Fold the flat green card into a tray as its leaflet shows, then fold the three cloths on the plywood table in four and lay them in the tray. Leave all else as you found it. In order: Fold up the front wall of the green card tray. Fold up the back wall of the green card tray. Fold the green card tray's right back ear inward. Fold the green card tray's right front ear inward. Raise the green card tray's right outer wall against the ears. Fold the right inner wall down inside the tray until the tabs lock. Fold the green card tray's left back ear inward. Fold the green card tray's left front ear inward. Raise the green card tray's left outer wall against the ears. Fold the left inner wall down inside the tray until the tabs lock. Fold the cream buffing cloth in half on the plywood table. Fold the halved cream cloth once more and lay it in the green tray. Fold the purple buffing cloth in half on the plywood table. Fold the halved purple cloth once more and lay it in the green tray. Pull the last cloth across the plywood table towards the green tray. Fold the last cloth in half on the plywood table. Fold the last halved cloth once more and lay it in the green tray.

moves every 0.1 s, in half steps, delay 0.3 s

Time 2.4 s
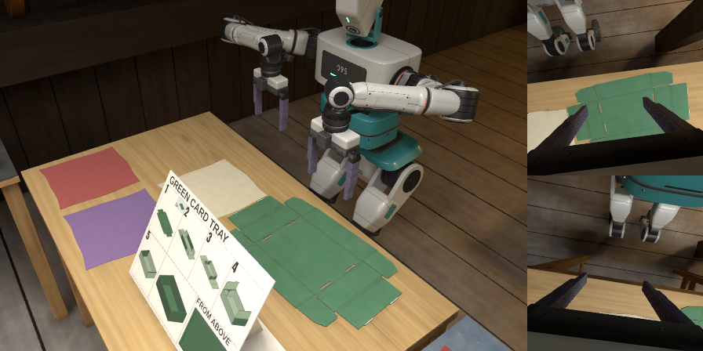C536 R505705604500600500559500419128e472648671 L542692498500600500559500419128e616635505

hold
E491497
E469490
E437480
E404470
E377462
E361457
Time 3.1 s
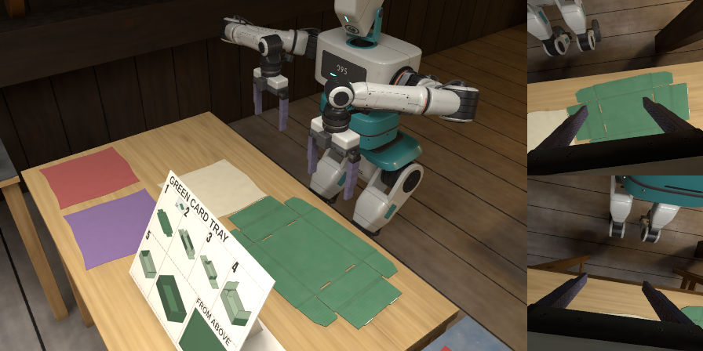C536 R505705604500600500559500419128e472648671 L542692498500600500559500419128e616635505

E357456
E367459
E389465
E421475
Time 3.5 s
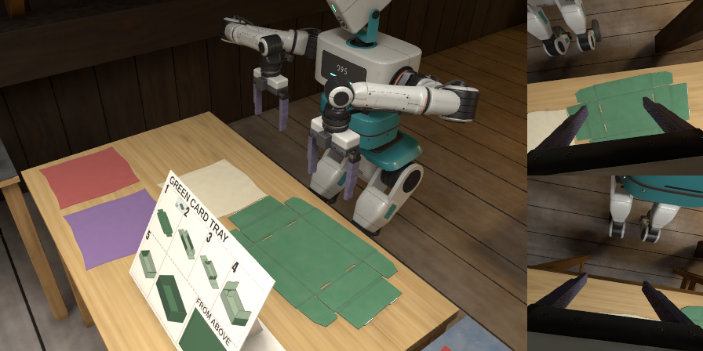C536 R505705604500600500559500419128e472648671 L542692498500600500559500419128e616635505

hold
hold
hold
hold
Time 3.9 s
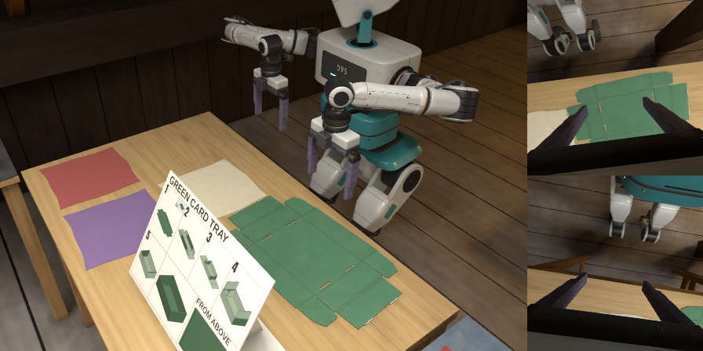C536 R505705604500600500559500419128e472648671 L542692498500600500559500419128e616635505

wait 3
E503500
E517500
E539500
E567500
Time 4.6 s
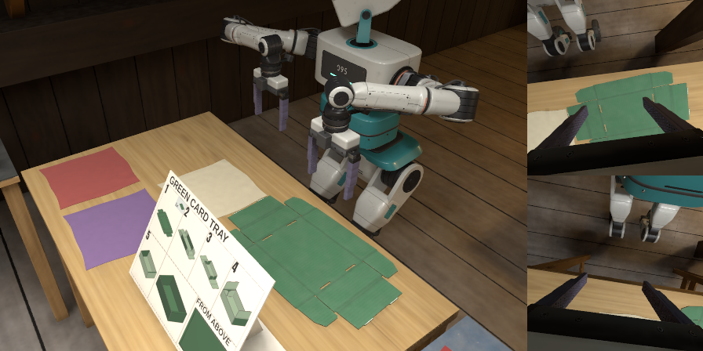C536 R505705604500600500559500419128e472648671 L542692498500600500559500419128e616635505

E595500
E620500
E640500
E656500
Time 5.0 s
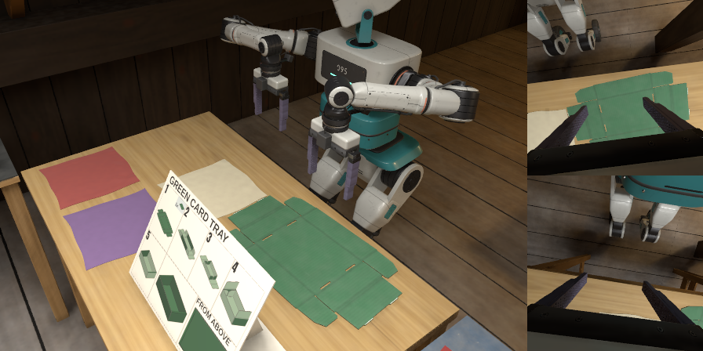C536 R505705604500600500559500419128e472648671 L542692498500600500559500419128e616635505

E666500
E671500
E669500
E662500
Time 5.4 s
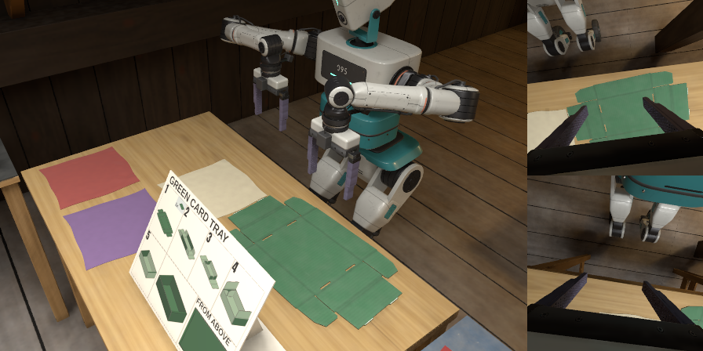C536 R505705604500600500559500419128e472648671 L542692498500600500559500419128e616635505

E648500
E629500
E606500
E579500
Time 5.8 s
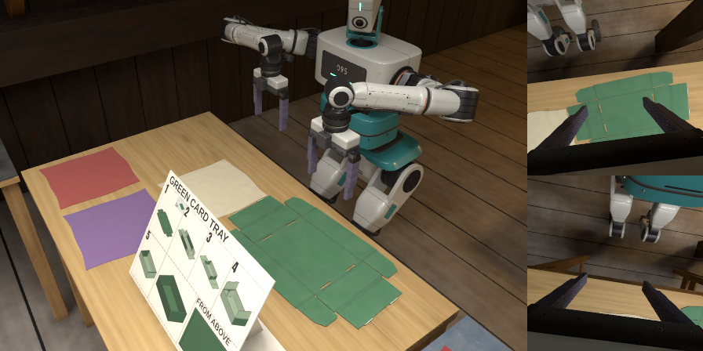C536 R505705604500600500559500419128e472648671 L542692498500600500559500419128e616635505

E549500
hold
hold
hold
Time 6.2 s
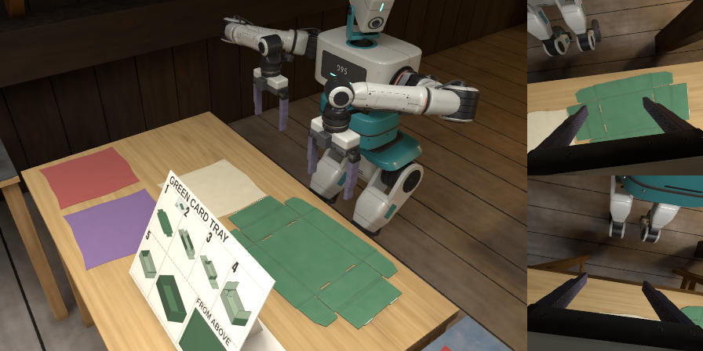C536 R505705604500600500559500419128e472648671 L542692498500600500559500419128e616635505

hold
hold
hold
hold
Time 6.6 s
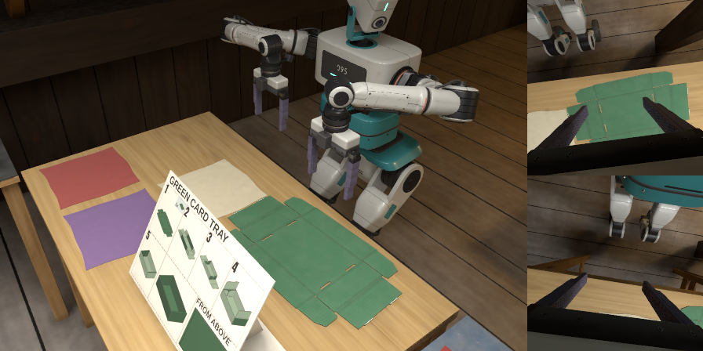C536 R505705604500600500559500419128e472648671 L542692498500600500559500419128e616635505

E490507
E466524
E433546
E400568
E375585
E362594
E362594
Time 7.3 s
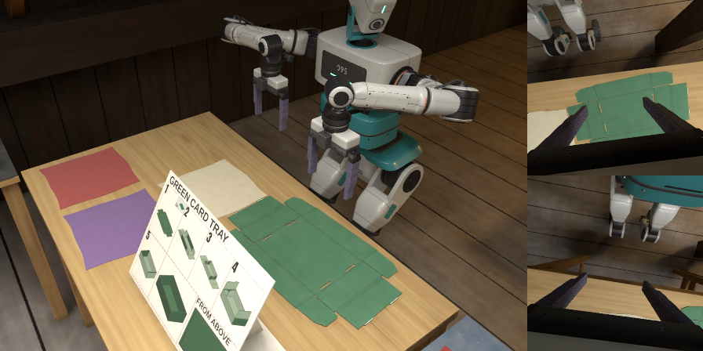C536 R505705604500600500559500419128e472648671 L542692498500600500559500419128e616635505

E376585
E401568
E436544
hold
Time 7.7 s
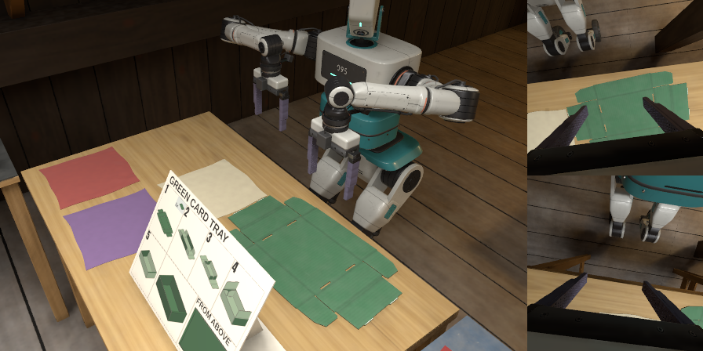C536 R505705604500600500559500419128e472648671 L542692498500600500559500419128e616635505

hold
hold
hold
hold
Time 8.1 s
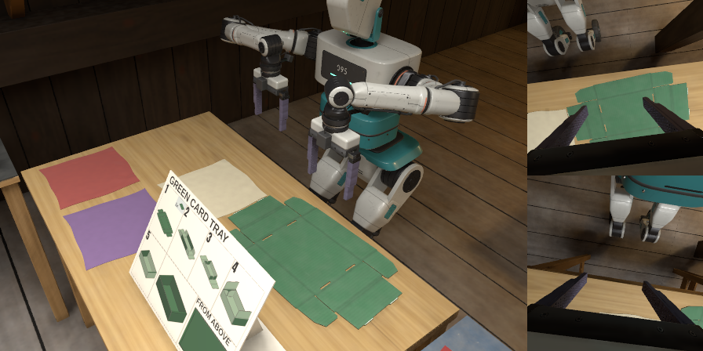C536 R505705604500600500559500419128e472648671 L542692498500600500559500419128e616635505

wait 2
R500496500 L500496500
R500486500e500486500 L500486500e500486500
R500472500e500470500 L500472500e500470500
R500460500e500460500 L500460500e500460500
R500452500e500456500 L500452500e499456501
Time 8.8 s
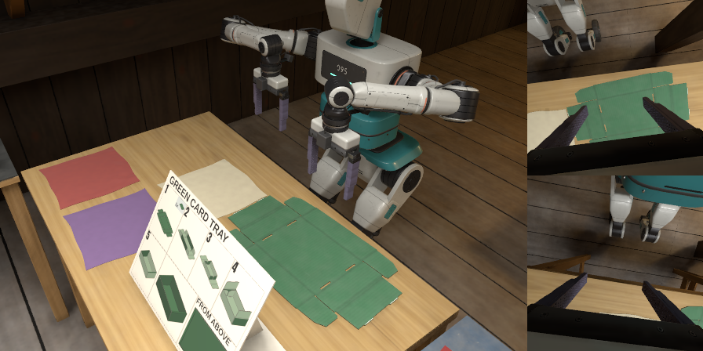C536 R505704604500600500559500419128e472647671 L542691498500600500559500419128e616634505

R500448500e501454499 L500448500e499456501
R500454500e500458500 L500454500e500458500
R500460500e500460500 L500460500e500458500
R500462500e500460500 L500462500e500460500
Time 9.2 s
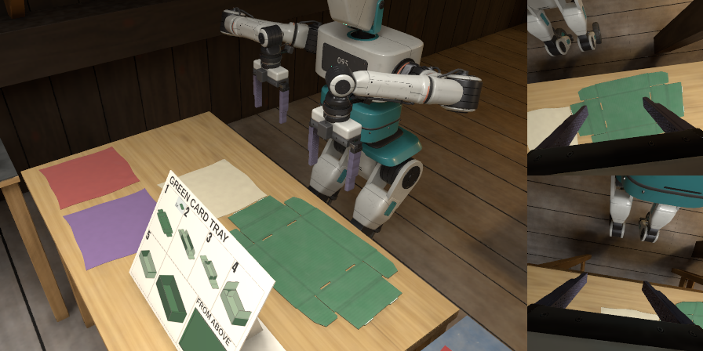C536 R505694604500600500559500419128e472638671 L542681498500600500559500419128e616625505

R500460500e500460500 L499460501e500462500
R500460500e500460500 L499460501e500460500
R500460500e500460500 L500460500e500460500
R500462500e500462500 L500462500e500460500
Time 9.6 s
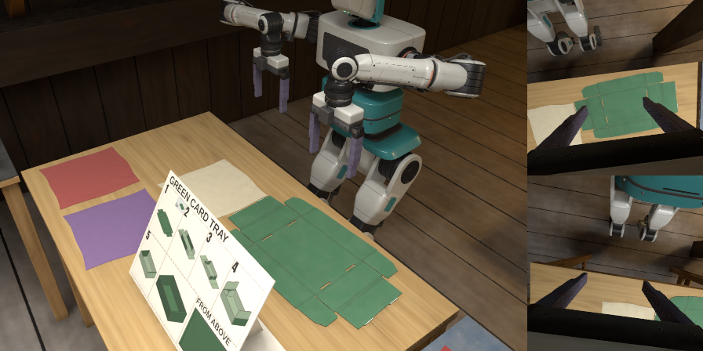C536 R505685604500600500559500419128e472629671 L542672498500600500559500419128e616616505

R500462500e500462500 L500462500e500462500
R500462500e500462500 L500462500e500462500
R500464500e500462500 L500464500e500462500
R500466500e500462500 L500466500e501462499
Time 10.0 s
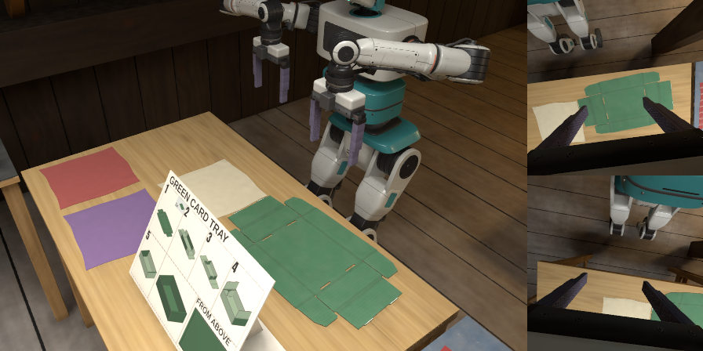C536 R505676604500600500559500419128e472620671 L542663498500600500559500419128e616607505

R500472500e499464501 L500472500e501464499
R500484500e499478501 L500484500e501476499
hold
hold
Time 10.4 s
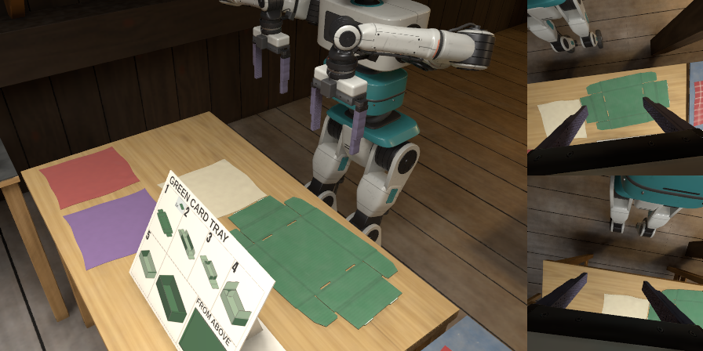C536 R505668604500600500559500419128e472612671 L542655498500600500559500419128e616599505

hold
hold
R500498500
L500498500 B500500502
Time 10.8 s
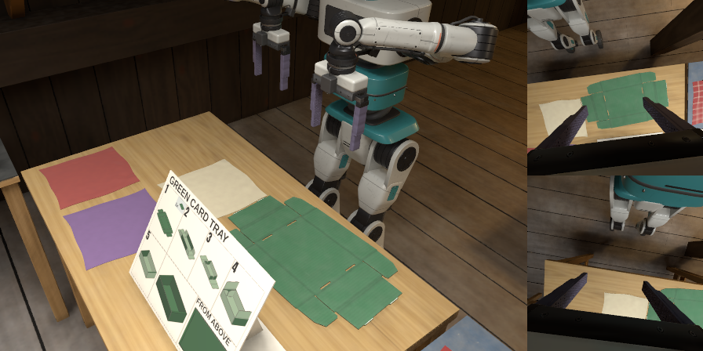C536 R505667604500600500559500419128e472611671 L542654498500600500559500419128e616598505

B501500509
B503500520
L501500499 B505500532
R500500497 B507500543
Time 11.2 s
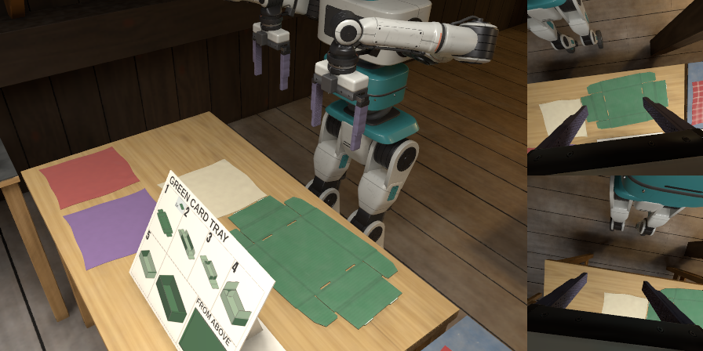C536 R505667603500600500559500420128e471611669 L544654498500600500560500420128e618598505

L503500497 B508500552
B509501560
B511501567
B512501572
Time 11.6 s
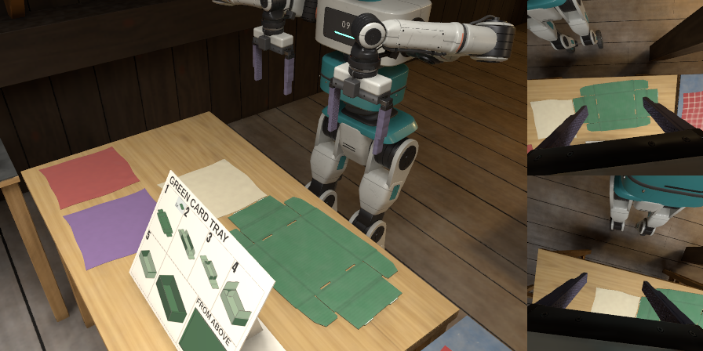C536 R507667591500600500569500428128e466611652 L559654491500600500569500428128e631598507

B512501575
R502500499 B511501577
L503500501 B511501577
B511501576
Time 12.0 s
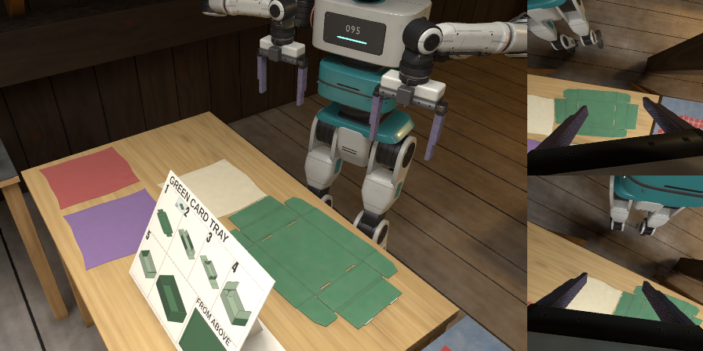C536 R515667570500600500583500444128e461611621 L587654483500600500583500444128e654598515

B511500573
B511500568
B510500561
B508501552
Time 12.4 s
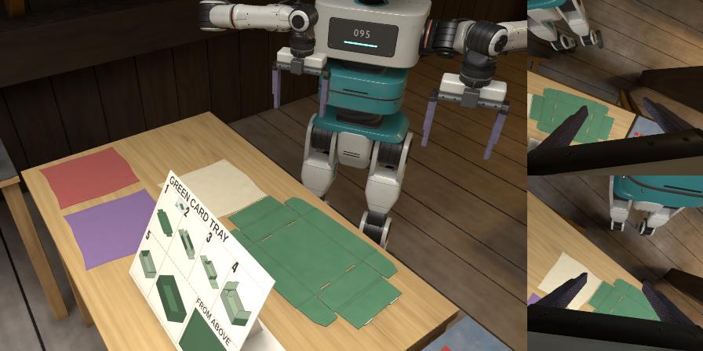C536 R528667550500600500594500465128e464611587 L618654482500600500594500465128e676598529

R498498500 B506501543
R498498502 L498498500 B505500534
B504500523
L496500500 B502500511
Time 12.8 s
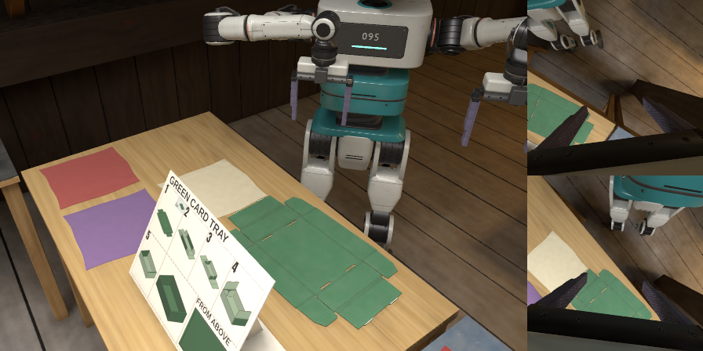C536 R540667538500600500598500481128e471611564 L640654486500600500598500481128e690598542

R498500500 B506500503
L498500500 B518500500
B534500499
B543500499
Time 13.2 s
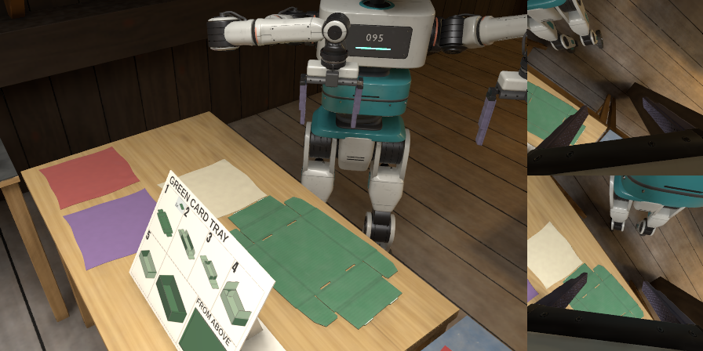C536 R543667535500600500599500485128e473611557 L645654487500600500599500485128e692598545

B543500500
B533500500
B516500500
B504500495
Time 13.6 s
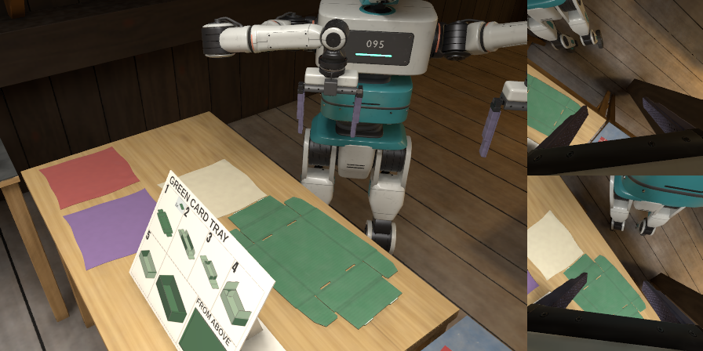C536 R540667518500600500599500485128e470611541 L642655470500600500599500485128e689598528

B500500486
B502500474
B505500463
L496500498 B508499452
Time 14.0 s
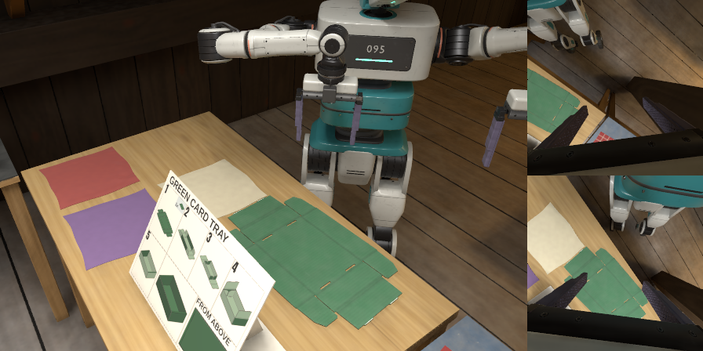C536 R537667515500600500598500482128e468611539 L638654464500600500598500482128e687598521

R498500502 B510499443
B511500436
L498500498 B512500430
B512499426
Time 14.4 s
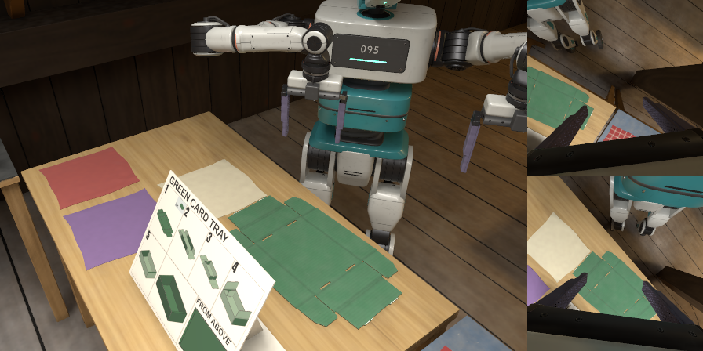C536 R526667518500600500595500469128e460611552 L619654455500600500595500470128e675598504

B512499424
B512499423
B512499424
R500500500 B512499428
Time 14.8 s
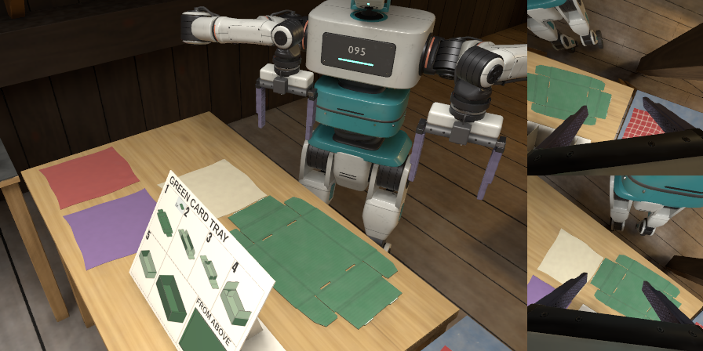C536 R508667528500600500586500449128e452611575 L585654445500600500586500449128e650598481

B511499433
B510500439
B509500447
B507500457
